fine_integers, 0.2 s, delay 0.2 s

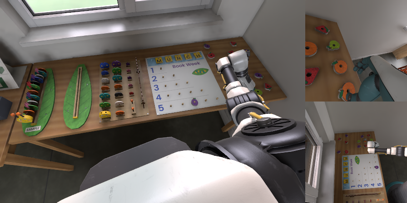R 293 -657 813, 0 1 -100, -87 -50 0, 58, tips 15 10 124, 24 83 125, 6 83 125, -10 40 66, -22 39 59. Base. Camera 55 -41 1496, 46 -17 -87, -36 -93 -1
29348,-65674,81348,-27133,15705,54,5771,1463,1029,12421,2407,8278,12510,632,8320,12504,-967,4035,6617,-2152,3891,5929,0,0,0

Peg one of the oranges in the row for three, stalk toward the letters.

29385,-64948,81790,-27210,15745,2,5835,1474,1013,12417,2404,8293,12511,629,8332,12508,-968,4029,6552,-2134,3885,5929,-65,19,-25
